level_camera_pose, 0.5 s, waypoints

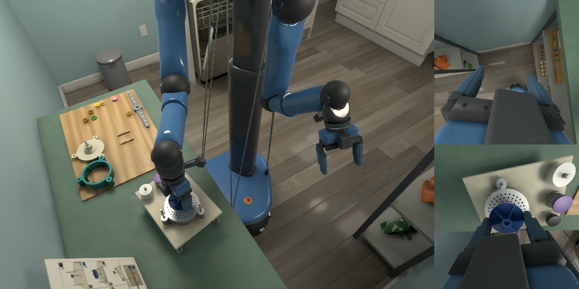R -147 770 415, 0 100 0, -65 0 76, 73. L 344 693 473, 22 88 -42, -97 15 -19, 94. Base. Camera 930, -3 78 63, 100 4 0
R463693354500600500435500576073 L586673368522588458403515481094 B500500500

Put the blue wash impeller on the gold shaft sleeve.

R463695353500600500435500576063
